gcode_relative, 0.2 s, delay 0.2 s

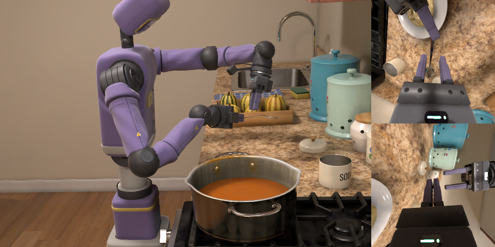R 367 -13 154, 63 73 -29, 10 29 95, 2. L 414 13 182, -22 -33 -92, -27 92 -26, 26. Camera 378 -1395 591, -12 94 -31, 99 11 -7

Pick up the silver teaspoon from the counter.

T1 G91 G1 X30.9 Y-13.6 Z4.1 A2.6 B6.2 C-8.1 S0.1
T2 G91 G1 X-8.0 Y21.9 Z4.4 A0.1 B-5.7 C-8.1 S67.9
